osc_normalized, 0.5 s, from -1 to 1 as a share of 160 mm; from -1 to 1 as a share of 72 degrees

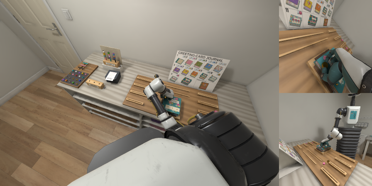R 332 -400 83, 0 0 -100, -35 -94 0, 9, tips 17 30 107, 20 63 109, 6 45 63, -10 43 56, -22 42 51. Base. Head -25 55. Camera 56 -34 733, 52 -24 -82, -42 -91 0

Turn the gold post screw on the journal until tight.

[0.001, -0.006, 0.006, 0.001, -0.001, 0.214, 0.79, -0.007, -0.105, 0.042, -0.003, 0.117, 0.064, 0.000, 0.000, 0.000, 0.000, 0.000, 0.000, 0.000, 0.000, 0.000, 0.000, 0.000, 0.000, 0.000, 0.000]
